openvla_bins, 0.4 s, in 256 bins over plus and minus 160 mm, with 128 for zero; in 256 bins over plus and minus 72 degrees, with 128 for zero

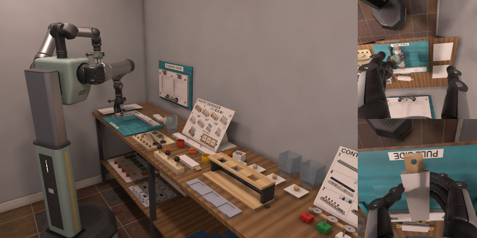R -492 -47 2304, 0 95 31, -57 -26 78, 49, tips 0 -35 145, 23 31 146, 0 31 147, -23 32 147. L -660 -416 2275, 0 95 31, -41 -28 87, 126, tips 0 76 145, 23 -74 147, 0 -74 147, -23 -74 147. Base. Camera 1619, 0 -95 -32

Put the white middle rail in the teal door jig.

128 133 129 128 128 128 70 128 128 128 128 128 128 128 128 128 128 128 128 128 128 128 128 128 128 255 128 128 128 128 128 128 128 128 128 128 128 128 128 128 128
